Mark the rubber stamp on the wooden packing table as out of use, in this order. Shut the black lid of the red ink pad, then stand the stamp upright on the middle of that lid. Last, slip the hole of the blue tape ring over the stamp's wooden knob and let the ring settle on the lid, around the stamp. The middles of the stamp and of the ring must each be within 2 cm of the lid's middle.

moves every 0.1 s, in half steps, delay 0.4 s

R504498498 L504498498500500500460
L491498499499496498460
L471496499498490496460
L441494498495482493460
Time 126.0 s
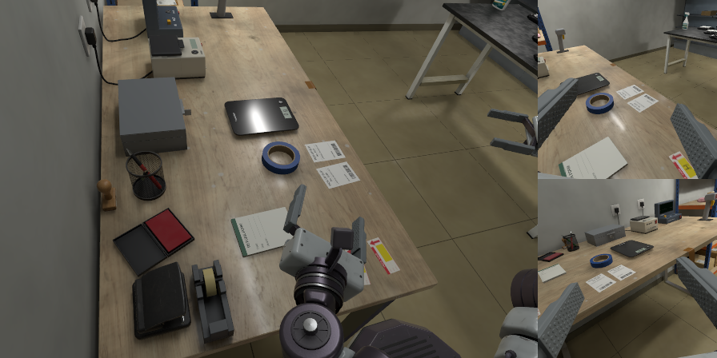C549 R664621420405510531530490595104e788642395 L540608334524515596591529472104e572628236

L415494498492474492460
L396494500491468489460
R502500499 L389494498491464489460e472466520
L388492497491462489460e472472527
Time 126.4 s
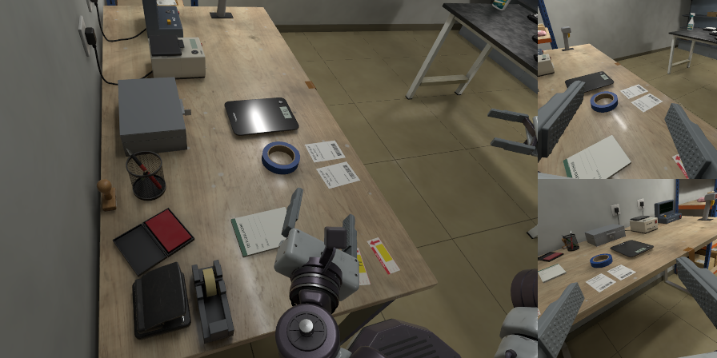C549 R664621420405510531530490595104e788642395 L536608334520516597593527476085e572627236

L393492497492462490460
L399492496492462490468
L403490495492460490500
L406490493492460492500
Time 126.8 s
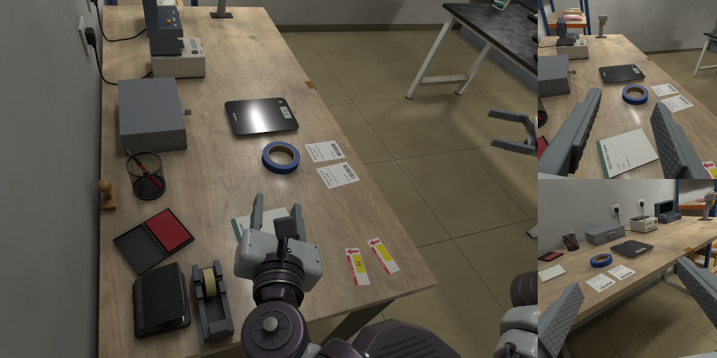C549 R664621420405510531530490595104e788642395 L515607334500521598598519496049e567620239

L411490494492460492500
L415490494491458495500
L422490494491458495500e479484528
L428490493492458497500e479488533
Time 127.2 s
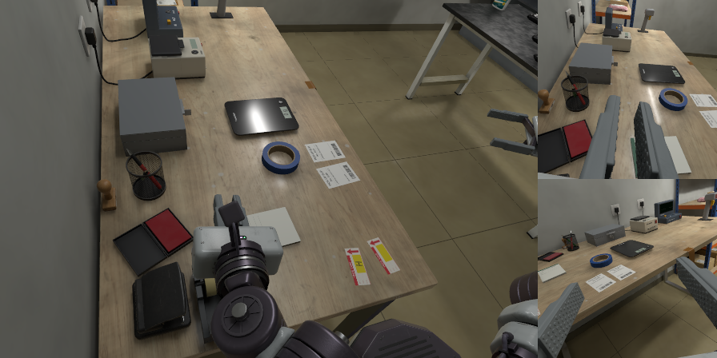C549 R664621420405510531530490595104e788642395 L491605333474528592597512523012e562612245

L432490493492460497500
L436490492492460497500
L440488490493460499500
L444488491493458499500
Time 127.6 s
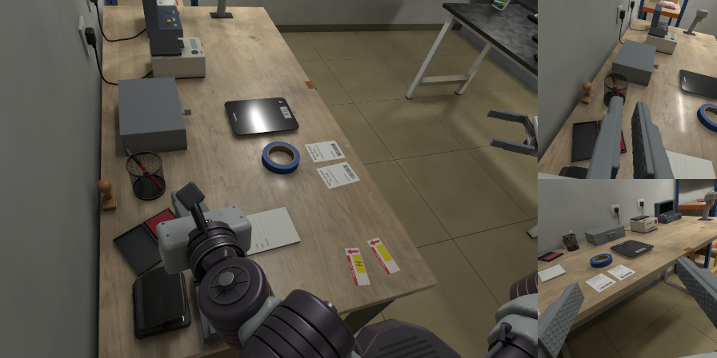C549 R664621420405510531530490595104e788642394 L475604333451535580587510549012e557608251

L449488491493458499500
L452488489494458500500
L455488491492460501500
L459486489492460501500
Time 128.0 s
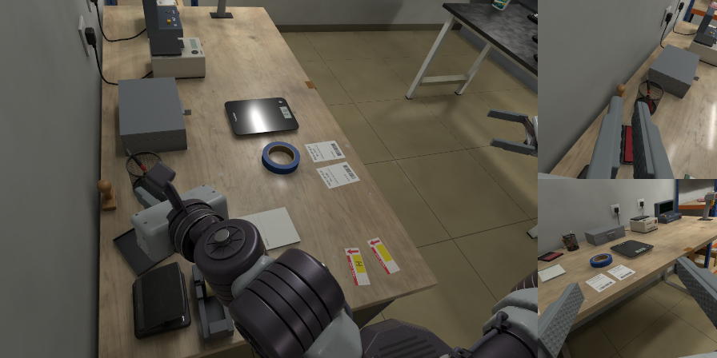C549 R664621420405510531530490595104e788642395 L463603331435539565573511567012e554606256

L463488489492460501500
L467490488493460503500
L469490489492458501500
L471492488494458500500
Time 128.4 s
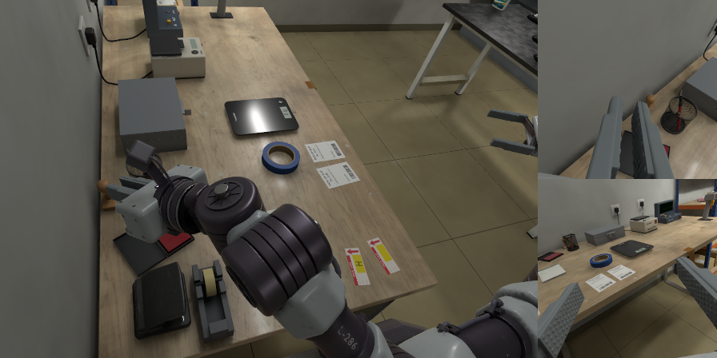C549 R664621420405510531530490595104e788642395 L453601330420543542552514584012e550604266

L475498491496458500500
L478502489496458500500
L483506490495460498500
L487514490497460497500
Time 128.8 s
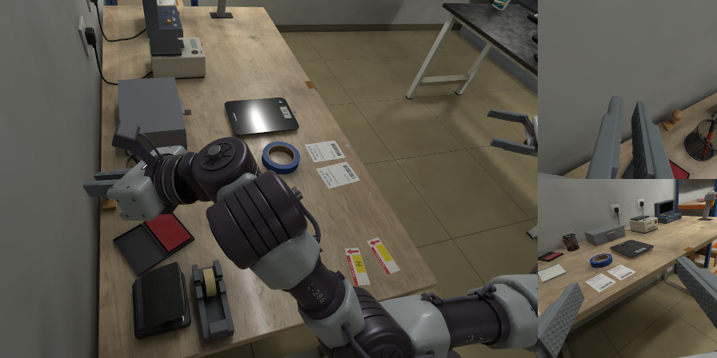C549 R664621420405510531530490595104e788642395 L445600328412544516527519594012e545608282

L491522493498458496500
L496530495502460495500
L500538496504460494500
L507548495506460493500
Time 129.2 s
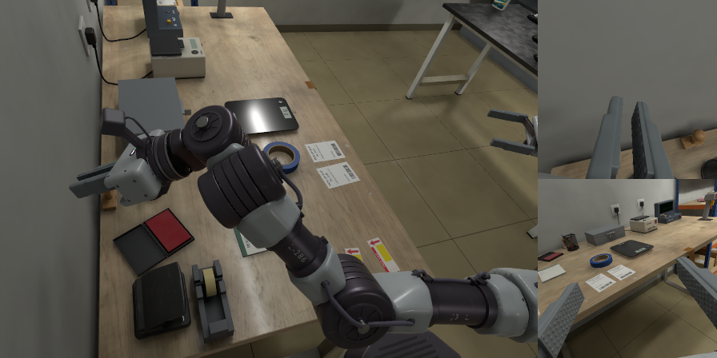C549 R664621420405510531530490595104e788642394 L440602326412546490501522598012e543609294

L513560499508462492500
L520574502513464490500
L528586504517466489500
L535598505519468488500
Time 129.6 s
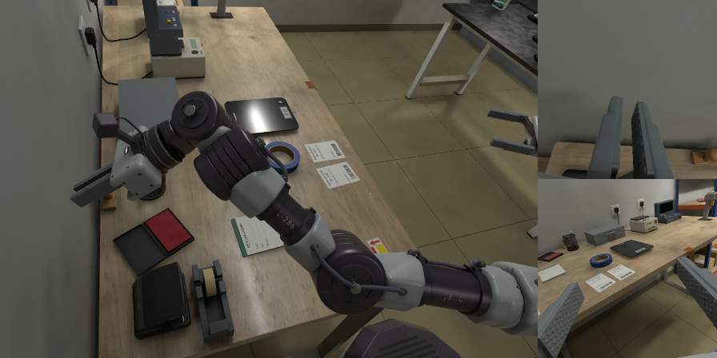C549 R664621420405510531530490595104e788642394 L439611325422551465472520594012e543608308

L540606507521470487500
L546612511524474486500
L548612512526478485500
L548608511525480487500
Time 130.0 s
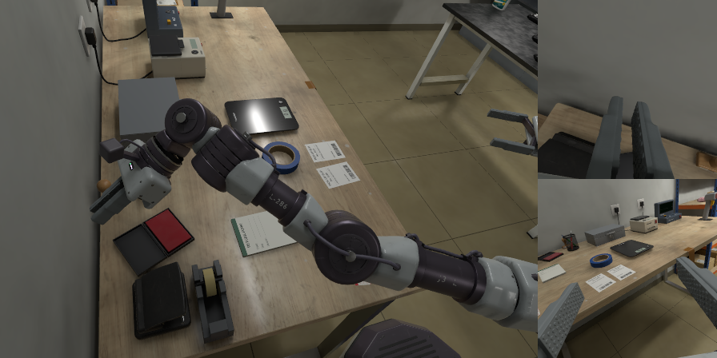C549 R664621421405510531530490595104e788642394 L443628326436561454451514586012e544610317

L548606511523480488500
L540584507520484490500
L531562507516490491500
L519534503509494496500
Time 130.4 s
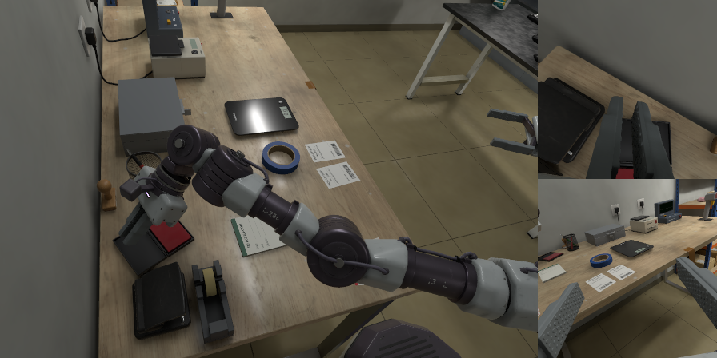C549 R664621420405510531530490595104e788642394 L451649329449573455439506579012e545618318

L511512500
hold
hold
hold
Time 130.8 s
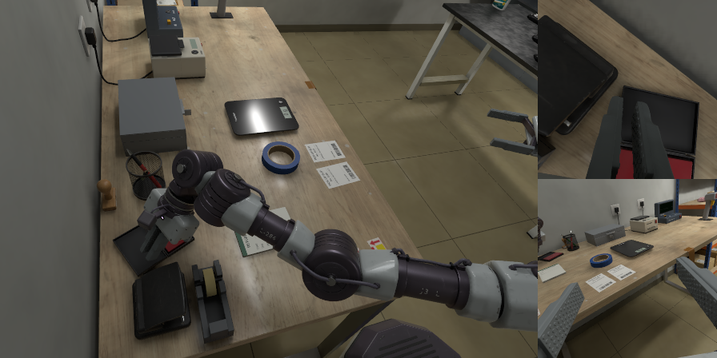C549 R664621420405510531530490595104e788642394 L457666331458581460431500573012e546629317

hold
L504496498
L506494498
L507494497
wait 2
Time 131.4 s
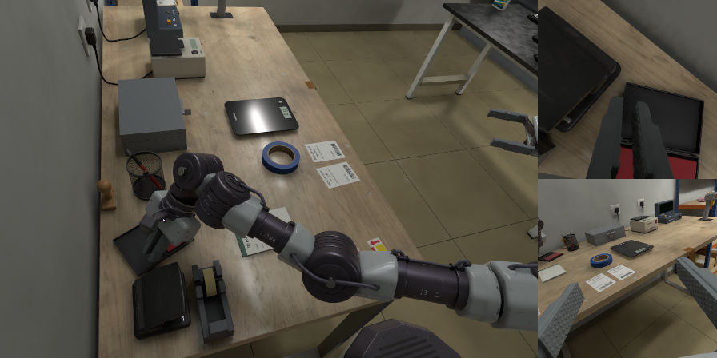C549 R664621420405510531530490595104e788642394 L458666331458582460431500573012e546630317

L504496498
hold
L503504497
L500520496
L498534496
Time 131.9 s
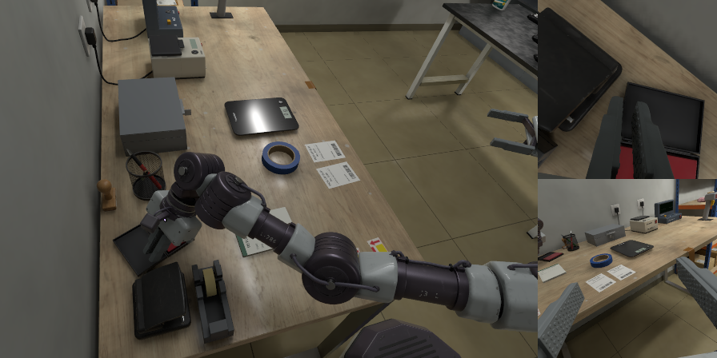C549 R664621420405510531530490595104e788642394 L458666330458582460431500573012e546630317

L498540496
L500536496
L503528497
L504516498502500499500
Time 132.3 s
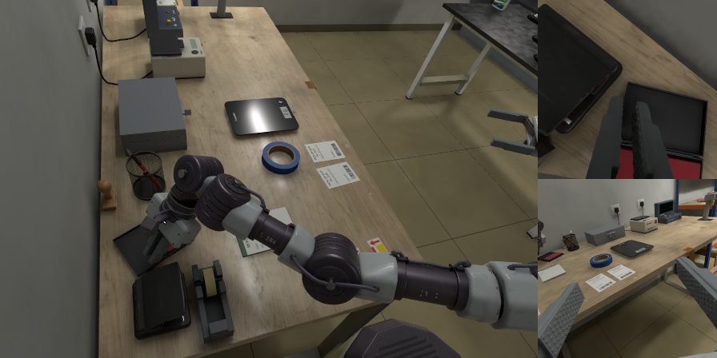C549 R664621420405510531530490595104e788642394 L458668330458582460431500573012e546631316

hold
L504500498
hold
L504500498500500500488
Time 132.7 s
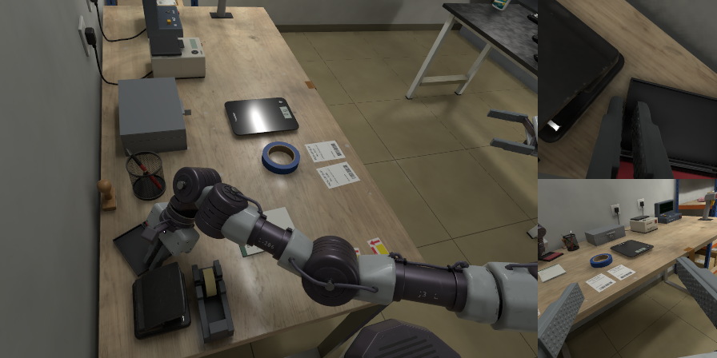C549 R664621420405510531530490595104e788642394 L457676330458582460431500572012e547633316

hold
hold
hold
hold
hold
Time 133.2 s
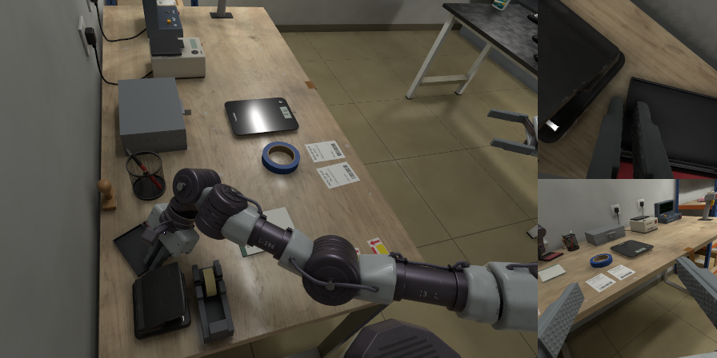C549 R664621420405510531530490595104e788642395 L457676330459582461431500572008e547633317

hold
hold
L503494497495500504500
L501490497491500510500
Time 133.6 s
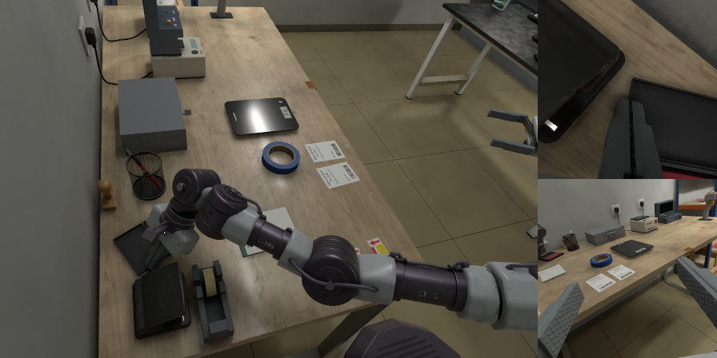C549 R664621420405510531530490595104e788642395 L457676330459582461431500572001e547633317

L501486497485500517500
L503484497481500521500
L503482497476500525500
L503480497474500526500
L504480498474500526500
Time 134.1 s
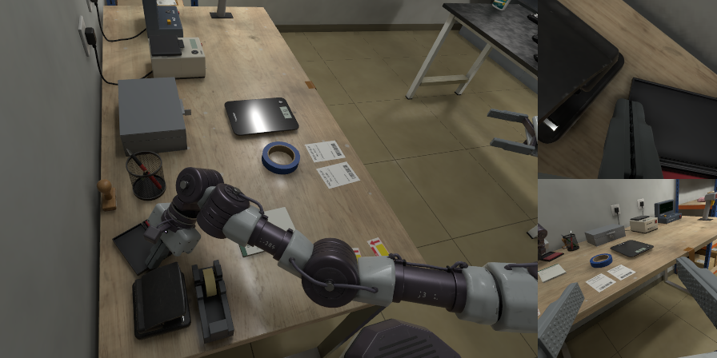C549 R664621420405510531530490595104e788642394 L457675330454577456431500572001e547635316

L504482498476500525500
L504482498476500525500
L504482500478500524500
L506486500483500518500
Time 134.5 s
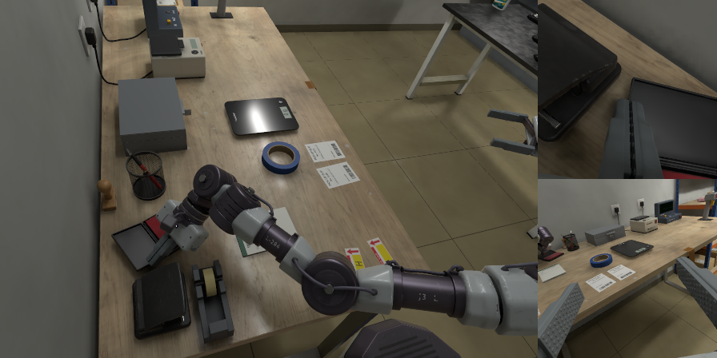C549 R664621420405510531530490595104e788642394 L457672330443561445431500572001e547638313

L506490498489500511510
L504492498494500507506
hold
L504498498
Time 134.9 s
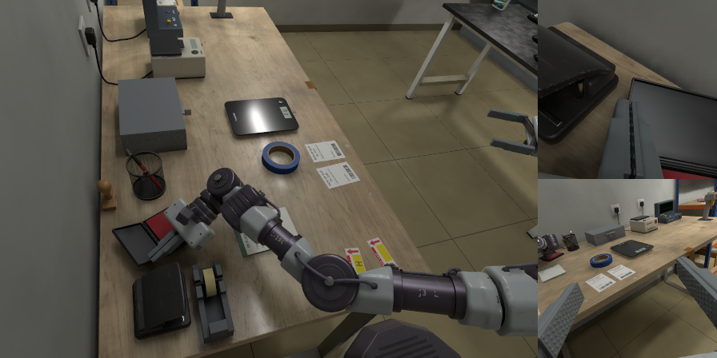C549 R664621420405510531530490595104e788642394 L457669330434541437431500572001e547639312

hold
L501496497505500496500
L500494496510500492500
L500496496515500485500
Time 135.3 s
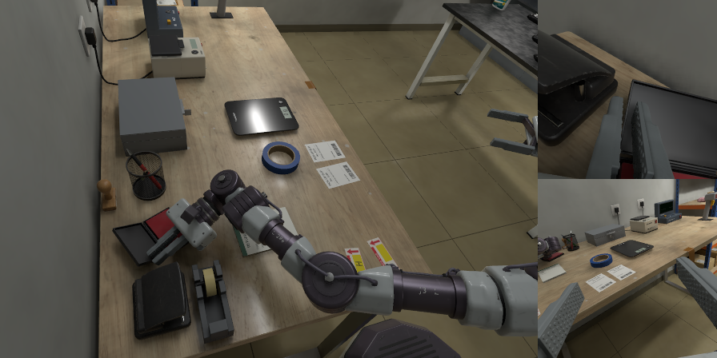C549 R664621420405510531530490595104e788642395 L457668330432536435431500572012e547638312

L503498497519500479500
L503502497522500476500
L504504498526500474500
L504506498526500474500
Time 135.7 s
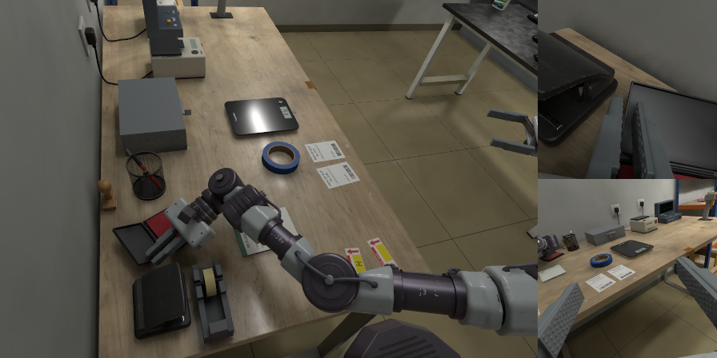C549 R664621420405510531530490595104e788642395 L457668330434541437431500572012e547638312

L504508498526500474500
L504508498524500475500
L504506498523500477500
L504504498517500482500
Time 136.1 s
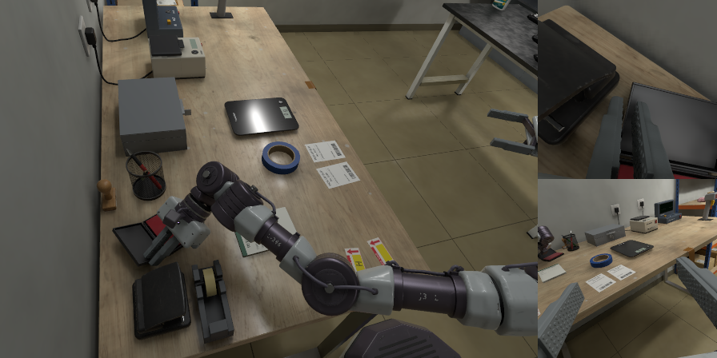C549 R664621420405510531530490595104e788642395 L456669329443562446431500572012e547638313

L504502498511500489500
L504500498507500495500
L504498498
hold
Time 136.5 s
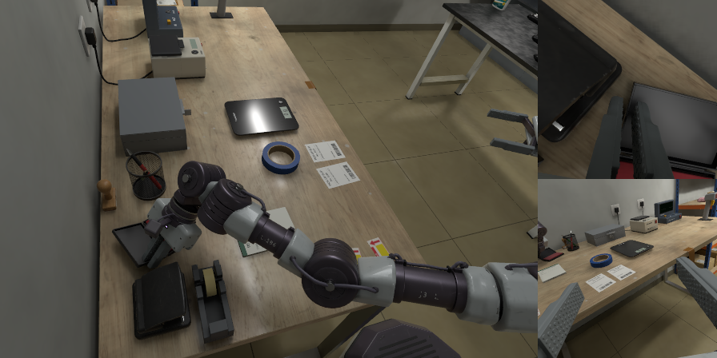C549 R664621420405510531530490595104e788642395 L457671329455579457431500572012e546633316

L504496498500500500488
hold
hold
hold
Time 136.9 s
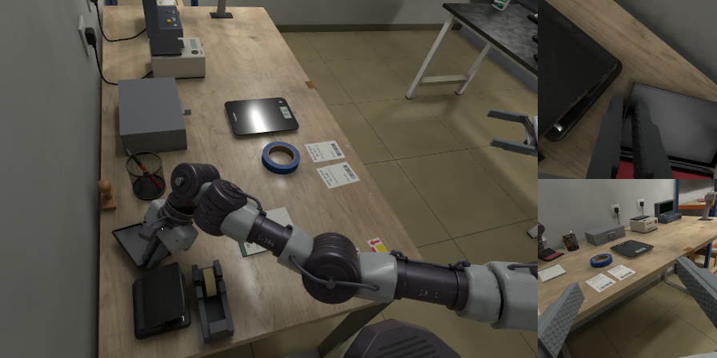C549 R664621420405510531530490595104e788642394 L456672329458582461431500572012e546631317

hold
hold
hold
hold
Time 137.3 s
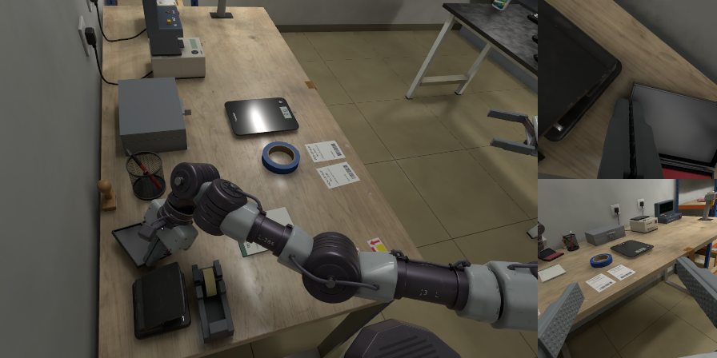C549 R664621420405510531530490595104e788642394 L456672330459582461431500572002e546630317

L504494498495500504500
L504492498490500508500
L504488498486500514500
L506484498482500520500
L506482500478500524500
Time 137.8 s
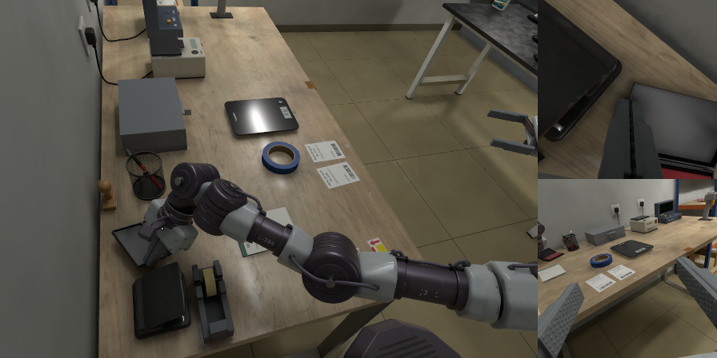C549 R664621420405510531530490595104e788642394 L456672330458582460431500572001e546630317

L507482501474500526500
L508482503474500526500
L510482502476500525500
L510482502476500525500
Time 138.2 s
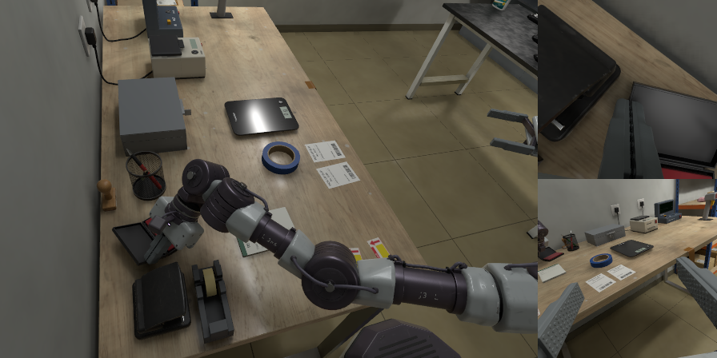C549 R664621420405510531530490595104e788642394 L457669330448569450431500572001e547636314

L510482502474500526500
L510482502474500526500
L509484505476500525500
L511484506478500524500
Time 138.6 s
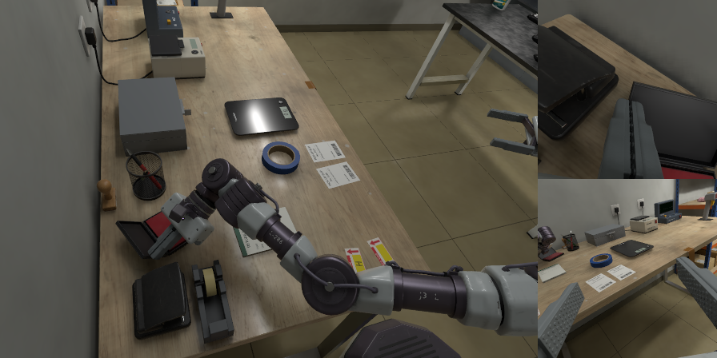C549 R664621420405510531530490595104e788642394 L458666331438552441431500572001e547638312

L510486504479500522500
L508488503483502516500
L507492501489500511510
L504494500496500506506
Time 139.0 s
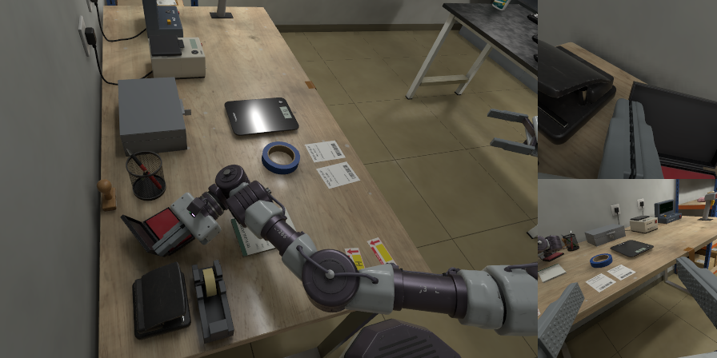C549 R664621420405510531530490595104e788642395 L459664332431528433431500572001e547637313

L504496500
hold
L504498498
L502500499503500497500
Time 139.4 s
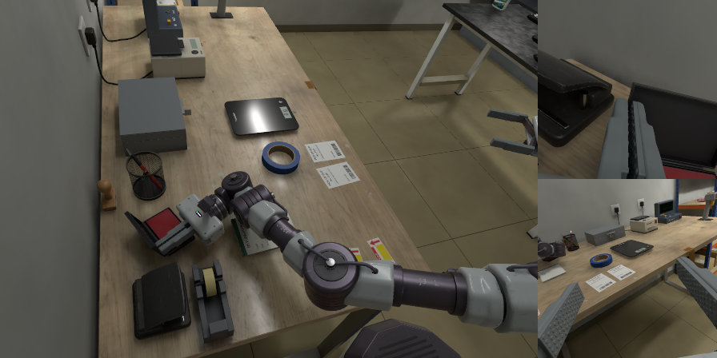C549 R664621420405510531530490595104e788642395 L460662333428514431431500572008e547636315

L502502499510500492500
L502506499515500485500
L502506499521500478500
L502506499524500475500
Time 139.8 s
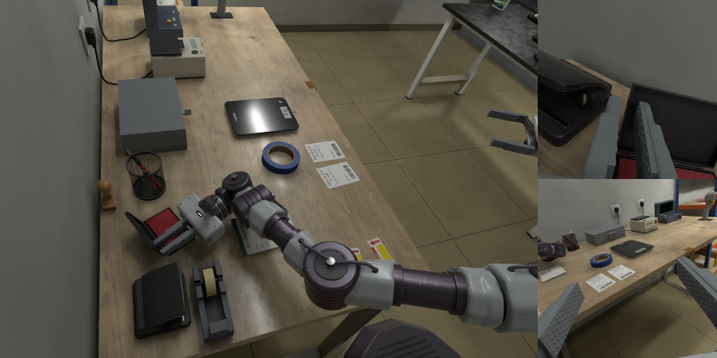C549 R664621420405510531530490595104e788642395 L460662333428514432431500572014e547636315

L504504500526500474500
L504502500526500474500
L504502500525500472500
L504500500527500471500
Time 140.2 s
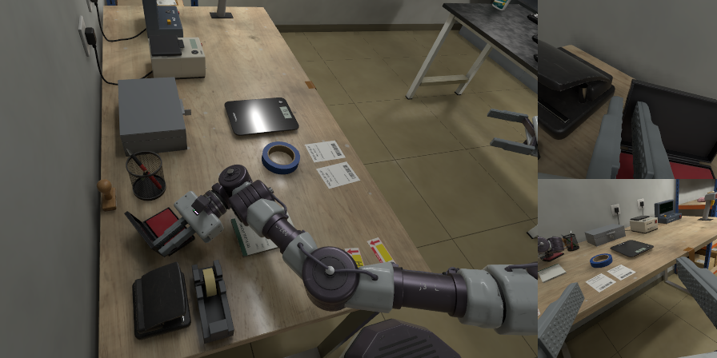C549 R664621420405510531530490595104e788642395 L460664333431530434431500572012e547637313

L507502501528500473500
L507500501526500474500
L506502500526500474500
L505502502524500475500
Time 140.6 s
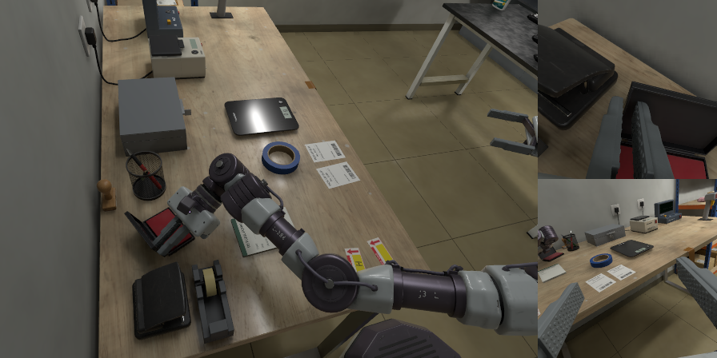C549 R664621420405510531530490595104e788642395 L460665333440554442431500572012e547638313

L505500502522500476500
L506498500518500482500
L506498498512500488500
hold
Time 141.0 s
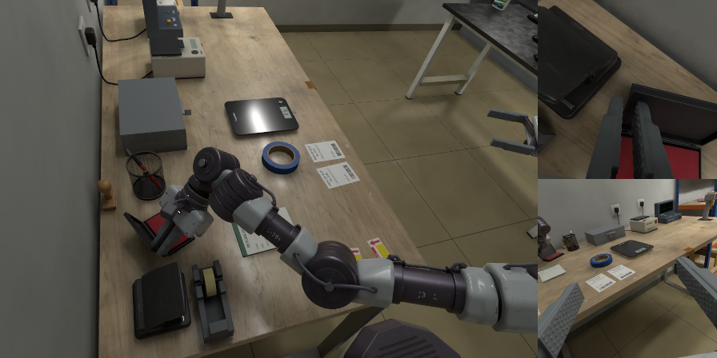C549 R664621420405510531530490595104e788642395 L461666334454577456431500572012e547635317

hold
hold
L504496498500498500488
hold
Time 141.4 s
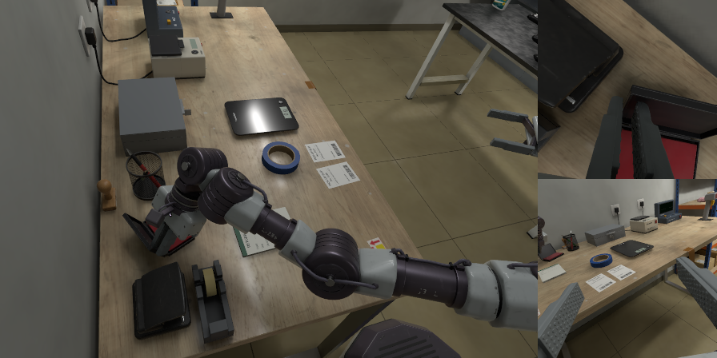C549 R664621420405510531530490595104e788642394 L461666334462585463431500572012e546630319

hold
hold
hold
hold
hold
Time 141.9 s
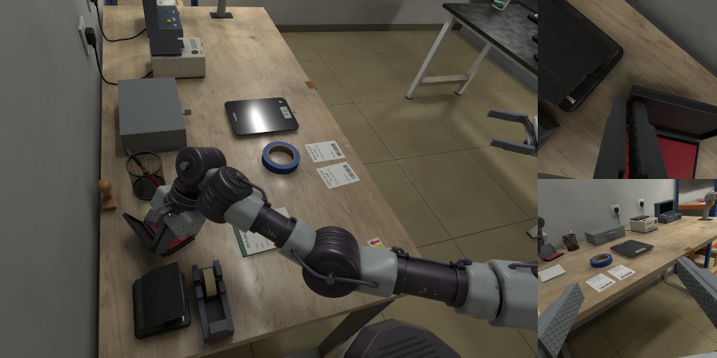C549 R664621420405510531530490595104e788642394 L461666334462585463430500572002e546630319

hold
L504496498497500503500
L506496500493500509500
L507494501487500516500
L510492502481500521500
L510490504477500523500
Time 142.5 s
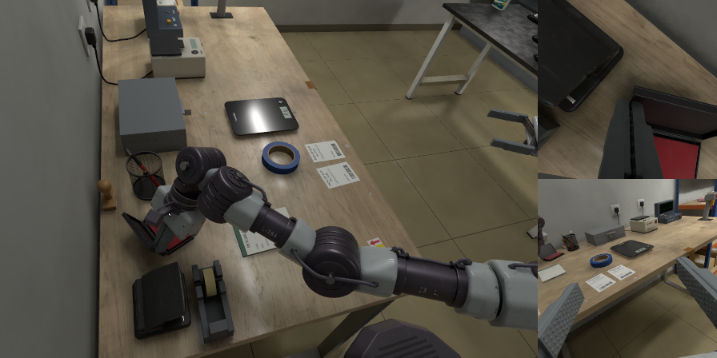C549 R664621420405510531530490595104e788642394 L461666334462585463430500572001e546630319

L511490506476500525500
L509490507476500525500
L510492504476500525500
L510492504476500525500
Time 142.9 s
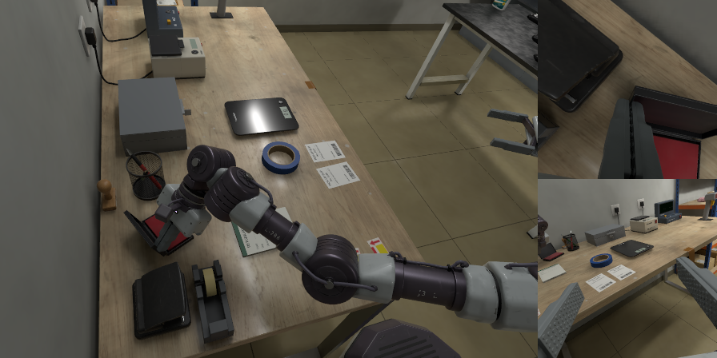C549 R664621420405510531530490595104e788642394 L462665335452575454430500572001e547636317

L511494506474502526500
L511494506474502526500
L511494506476500525500
L511494506478500524500
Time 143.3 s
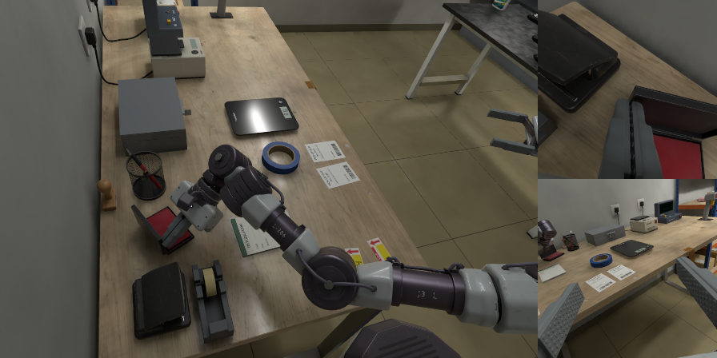C549 R664621421405510531530490595104e788642395 L463664336442559444430500572001e548638315

L511496506481500521500
L508496503485500517500
L507496501489500511510
L504496500494500507506
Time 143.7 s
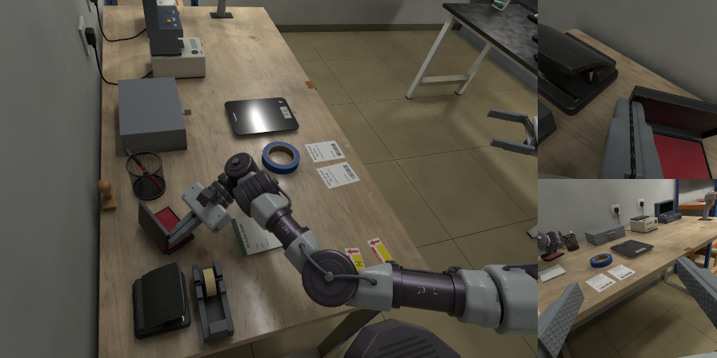C549 R664621420405510531530490595104e788642395 L465663338433536436431500572001e548638315

L504498498
hold
L504496500502500499500
L512492508505500496500
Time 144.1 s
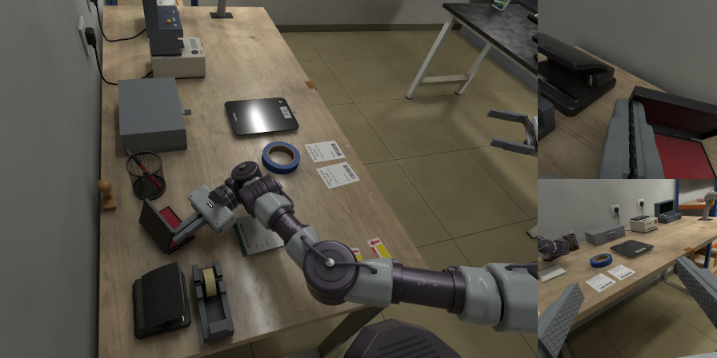C549 R664621420405510531530490595104e788642395 L466663339429519432431500572011e548638317

L520486518509500490500
L525476524517500482500
L523464525522500476500
L508454520525502472500
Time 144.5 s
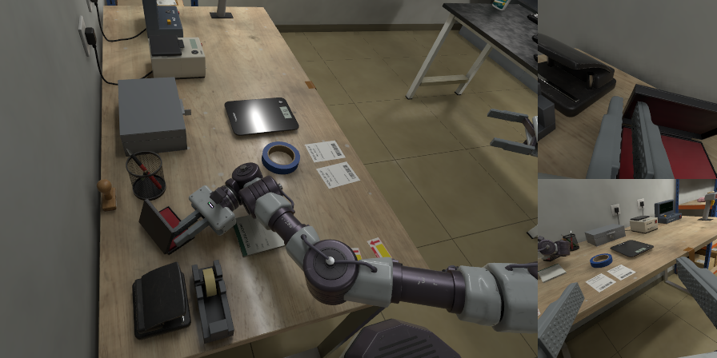C549 R664621420405510531530490595104e788642395 L466663340429519432431500572012e548638317

L491452510527502471500
L473464498525508472500
L462480487523514473500
L455494480522518474500
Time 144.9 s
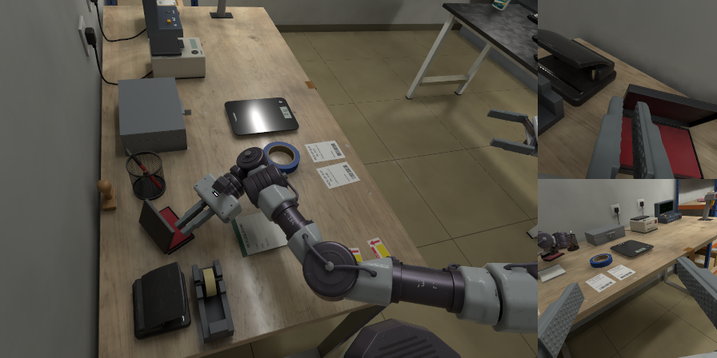C549 R664621421405510531530490595104e788642395 L470658345433537436431500572012e548637318

L455506480522520476500
L471524497518518480500
L491540515513516484500
L510546524507510491500
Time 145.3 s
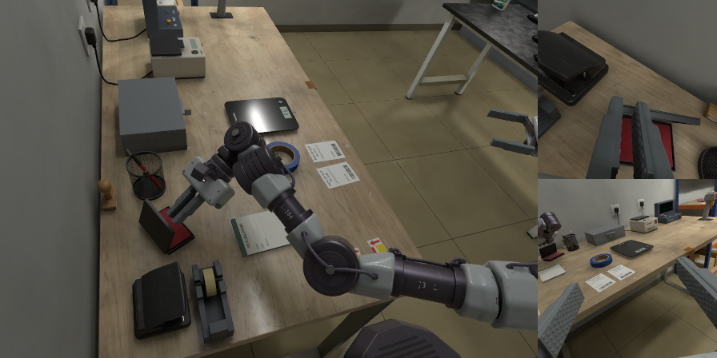C549 R664621421405510531530490595104e788642395 L465652345438558447435501576012e547634320

L520546522503506497500
L524540522
L524534522501502502500
L522526521
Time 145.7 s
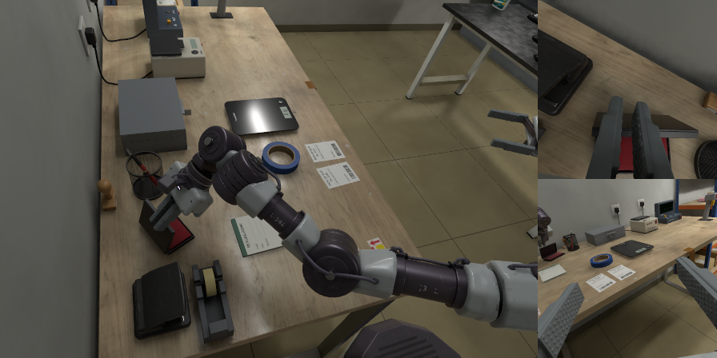C549 R664621420405510531530490595104e788642394 L458657344443573462445500583012e547631320

L521524519
L516516513
L511510506
L507506501
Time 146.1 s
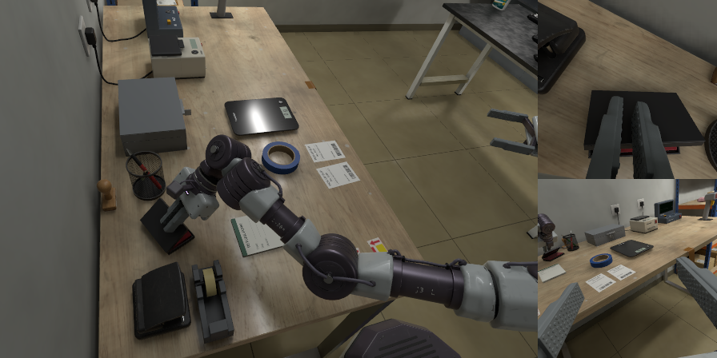C549 R664621420405510531530490595104e788642395 L462666349443574465447500585012e549638321

L504506500
L504508500
L504506500
L504504498
